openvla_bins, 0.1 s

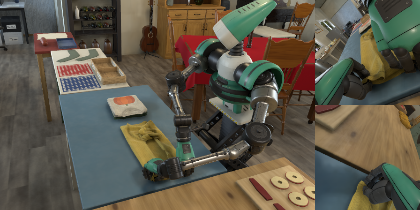R 125 282 1174, -8 81 58, 20 58 -79, 0, tips 16 44 121, 20 58 124, 4 58 124, -13 56 122, -28 58 109. L -5 301 1126, -15 78 61, 45 61 -66, 3, tips 16 -42 121, 21 -59 124, 4 -61 124, -13 -57 122, -27 -59 110. Base. Camera 1596, 4 -89 -46

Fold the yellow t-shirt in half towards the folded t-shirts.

128 128 128 128 128 128 1 128 128 128 128 128 128 128 128 128 128 128 128 128 128 128 128 128 128 128 128 128 0 128 128 128 128 128 128 128 128 128 128 128 128 128 128 128 128 128 128
